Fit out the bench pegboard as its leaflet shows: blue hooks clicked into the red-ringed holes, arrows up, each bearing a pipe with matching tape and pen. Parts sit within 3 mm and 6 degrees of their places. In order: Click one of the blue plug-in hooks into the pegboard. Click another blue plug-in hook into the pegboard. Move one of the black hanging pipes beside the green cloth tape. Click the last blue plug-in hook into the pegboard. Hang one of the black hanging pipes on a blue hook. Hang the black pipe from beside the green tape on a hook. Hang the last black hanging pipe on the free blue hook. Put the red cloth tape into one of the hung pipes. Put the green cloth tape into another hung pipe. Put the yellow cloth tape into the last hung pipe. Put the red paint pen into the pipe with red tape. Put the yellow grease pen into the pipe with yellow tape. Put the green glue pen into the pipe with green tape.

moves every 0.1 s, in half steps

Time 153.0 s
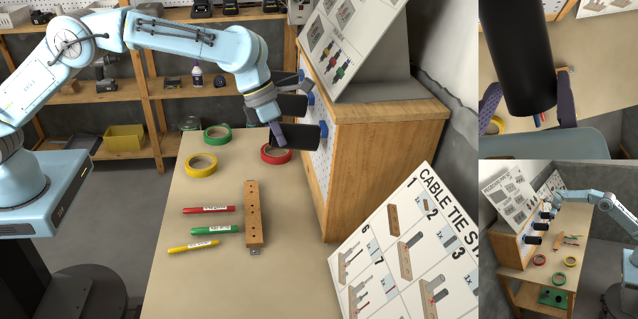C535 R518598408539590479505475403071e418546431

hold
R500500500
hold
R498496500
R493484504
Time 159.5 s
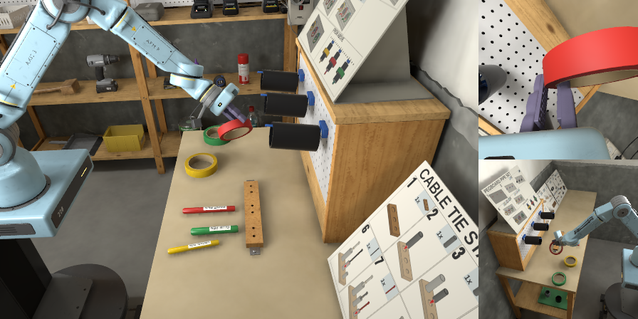C535 R495618469573562472450577539012e402532467

R449456483431456511500
R453460482427456512500
R457464481427458512500
R461466480425460515500
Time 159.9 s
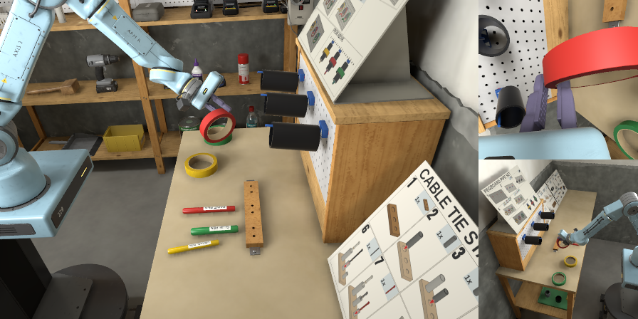C535 R484610465578551465440576477012e391525470

R466470483426464516500
R469474482424466517500
R475478481422468517500
R480480482422470519500
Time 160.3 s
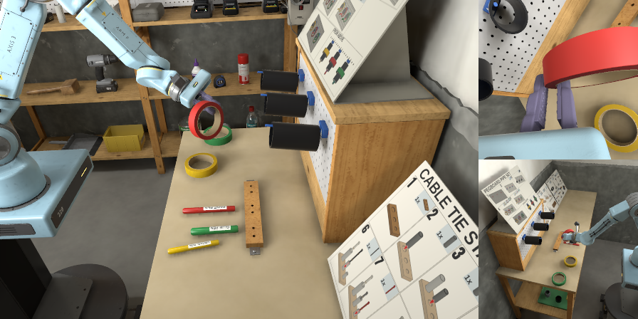C535 R478604461582540460445540427012e384523474

R484482483422474519500
R488484482420474520500e486508540
R496488482419478522500e493516544
R502490483417480525500e498522546
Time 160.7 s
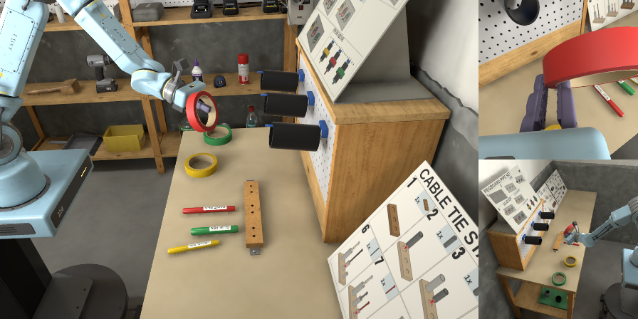C535 R476601457585527454458481411012e381525482

R506494482419484524500
R511496483419486524500
R519498485418488526500
R526500486416492527500
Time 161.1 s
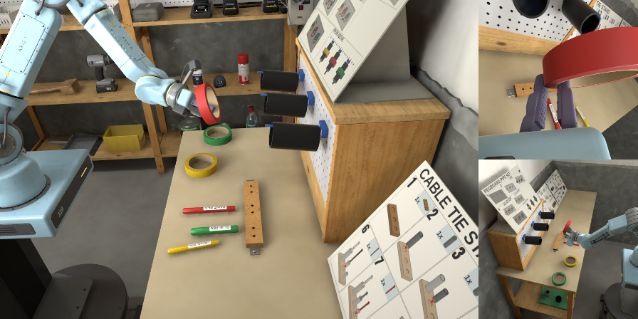C535 R480601453586514450476426437012e383532493

R531504485420496526500
R540508487420496528500
R548510487423500529500
R551510491428502526500
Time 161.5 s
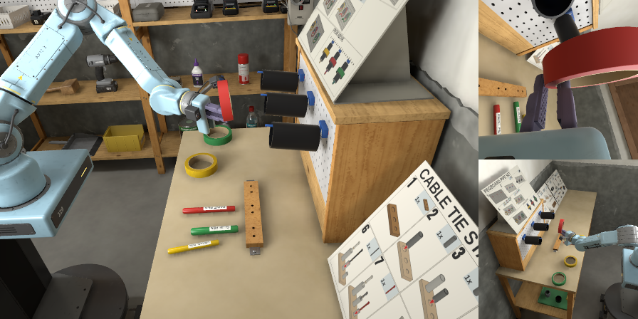C535 R489602450585502447496401490012e389548506

R536508494452502517500
R520504496475502510500
R518502496481502506500
R526506498475502510500
